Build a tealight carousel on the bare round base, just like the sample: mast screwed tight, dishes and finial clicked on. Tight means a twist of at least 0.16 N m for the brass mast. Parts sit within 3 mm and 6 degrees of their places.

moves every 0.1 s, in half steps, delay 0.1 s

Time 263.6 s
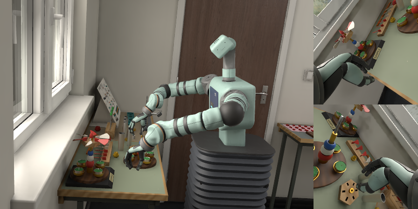C514 R486648674500600500405500468030t513518604i520560605m506561605e523601755 L489646564500600500593500463019t513476605i520445605m505445605e574572533

R501542520
R503524508
hold
hold
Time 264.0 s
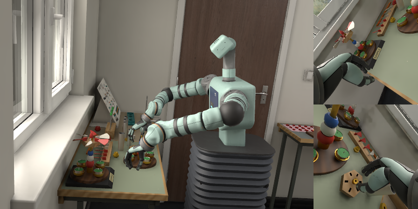C514 R486658679500600500405500467030t513518604i520560605m506561605e528607759 L489646564500600500593500463019t513476605i520445605m505445605e574572533

hold
R500514502500498500500
R500530500t500502500i500497500m500497500
R502534500t500505500i500495500m500495500
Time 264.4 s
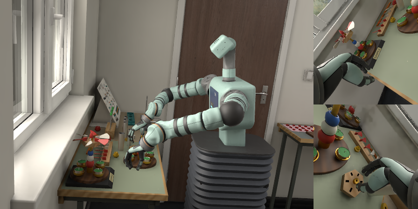C514 R486660678500600500406500467030t513518604i520560605m506561605e528608758 L489646564500600500593500463019t513476605i520445605m505445605e574572533

R502530502i500494500m500495500
R502514502t500504500i500494500m500495500
Rt500504500i500494500m500495500
R502500502i500496500m500495500
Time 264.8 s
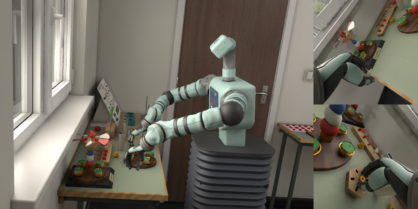C514 R486666678500600500406500467021t513522604i520555605m505556605e529611757 L489646564500600500593500463019t513476605i520445605m505445605e574572533

Rt500504500i500500499m500495500
Rt500499500m500495500
Ri500501500m500495500
Rt500501500m500499500
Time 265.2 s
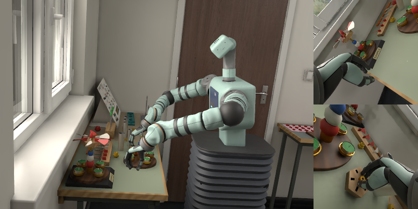C514 R486666678500600500406500467013t513525604i520553605m506549605e529611757 L489646564500600500593500463019t513476605i520445605m505445605e574572533

R502498502t500506499i500498500m500499499
R502486502t501511497i499496498m500498498
R502468502t501512496i499494498m499496497
R500442498t501509498m499496498
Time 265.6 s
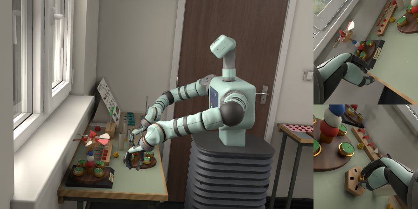C514 R486664678500600500406500467009t513528604i520552605m506548605e529611757 L489646564500600500593500463019t513476605i520445605m505445605e574572533

R501424494t500507498m500496499
R500408486500502500500i499495499e474450492
R500400478500504500500i499493498e469442481
R503398471500506500500t501507498
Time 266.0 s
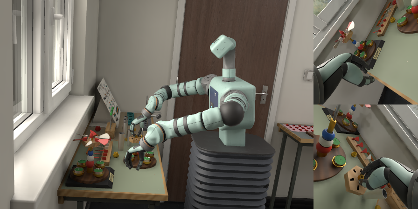C514 R485647676500600500405500468006t513530603i520553605m505545604e525603757 L489646564500600500593500463019t513476605i520445605m505445605e574572533

R508400462500506500500
R513406453500504500500
R517412445500504500500
R521426432500506500500
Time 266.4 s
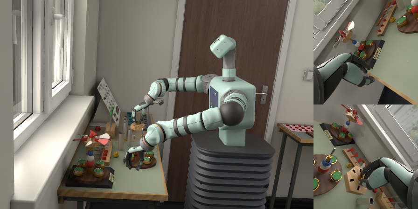C514 R487626666500600500404500471006t513530603i520552605m505545604e518590749 L489646564500600500593500463019t513476605i520445605m505445605e574572533

R524442423500506500500
R524466421
R522490425498502500500
R516506447498502500500
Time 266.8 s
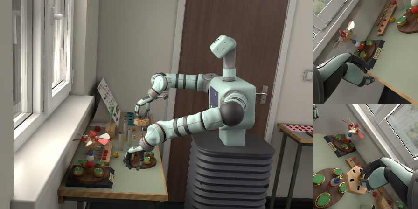C514 R492616649500600500403500475006t513530603i520552605m505545604e513579732 L489646564500600500593500463019t513476605i520445605m505445605e574572533

R508512472
R504508489
hold
hold
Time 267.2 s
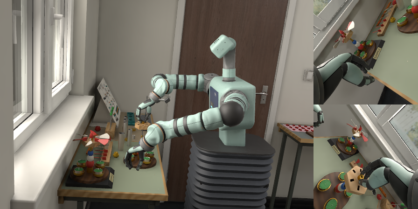C514 R493619642500600500403500475006t513530603i520552605m505545604e512580723 L489646564500600500593500463019t513476605i520445605m505445605e574572533

hold
R503496504498506502500
R503496506498512502500
R505496505496518503500
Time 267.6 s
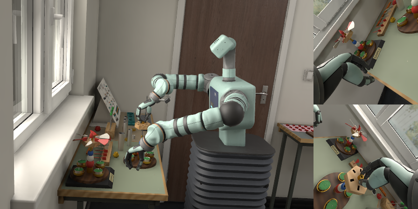C514 R493619643499600499402499479006t512530603i520552605m505545604e512580723 L489646564500600500593500463019t513476605i520445605m505445605e574572533

R505496505494524503500
R505496507497524505500
R505496507497524505500
R505496505496518503500
